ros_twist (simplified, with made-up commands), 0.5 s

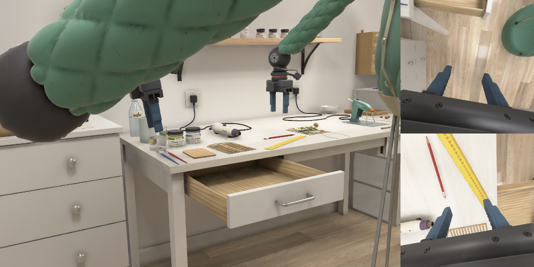R 422 -962 888, 0 0 -100, -75 66 0, 62. L 663 -283 929, -10 -11 -99, -64 77 -2, 60. Camera 252 575 1073, 31 -93 -18, -95 -31 -4

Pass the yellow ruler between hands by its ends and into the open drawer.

right_twist: {linear: {x: -0.107, y: -0.189, z: -0.085}, angular: {x: 0.01, y: 0.01, z: 0.52}}
right_gripper: {position: 0.062}
left_twist: {linear: {x: -0.153, y: -0.174, z: -0.037}, angular: {x: -0.06, y: 0.08, z: 0.41}}
left_gripper: {position: 0.060}
